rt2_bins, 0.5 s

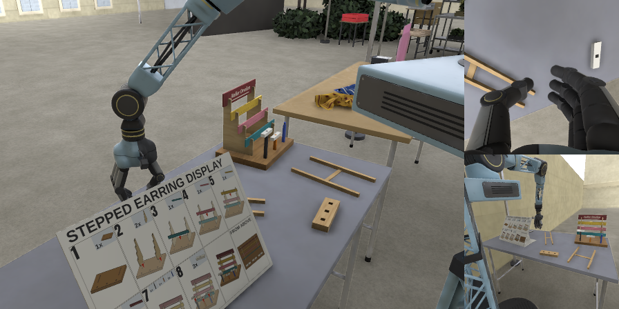R 626 542 95, -1 2 -100, 1 100 2, 31, tips 0 -28 176, 30 25 178, 0 26 178, -30 25 178. Base. Camera -296 690 662, 81 -39 -44, -43 -90 1

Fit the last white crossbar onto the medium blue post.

0 95 222 109 129 128 175 204 128 128 128 128 128 128 128 128 128 128 128 128 128 128 128
